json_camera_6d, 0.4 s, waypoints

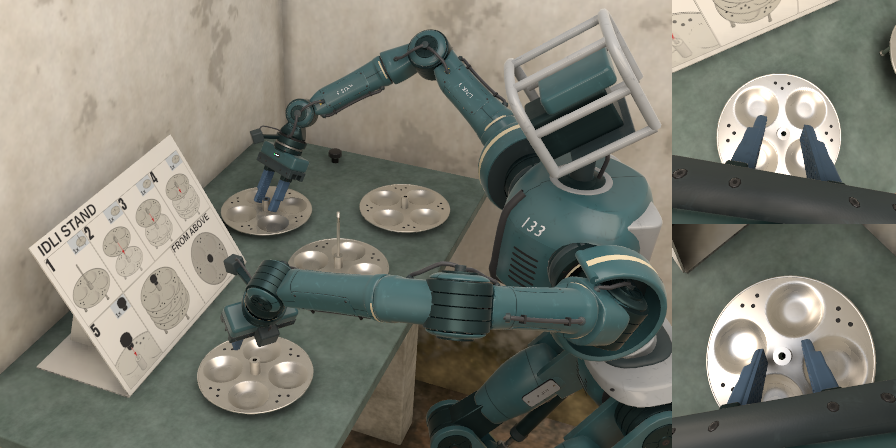R -151 -49 2013, -38 90 19, -66 -41 63, 40. L -143 190 1540, -23 48 85, 90 -23 37, 40. Base. Camera 1090, 0 -84 -55
{"right": {"position": [-0.151, -0.049, 2.013], "rotation": [-0.652, -0.111, -0.750, -0.657, -0.411, 0.632], "gripper": 0.040}, "left": {"position": [-0.143, 0.190, 1.540], "rotation": [-0.376, -0.848, 0.374, 0.898, -0.233, 0.374], "gripper": 0.040}, "base": [0.000, 0.000, 0.000]}

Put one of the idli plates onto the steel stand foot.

{"right": {"position": [-0.151, -0.049, 2.013], "rotation": [-0.651, -0.112, -0.751, -0.657, -0.412, 0.632], "gripper": 0.000}, "left": {"position": [-0.143, 0.190, 1.540], "rotation": [-0.375, -0.848, 0.374, 0.898, -0.233, 0.374], "gripper": 0.040}, "base": [0.000, 0.000, 0.000]}
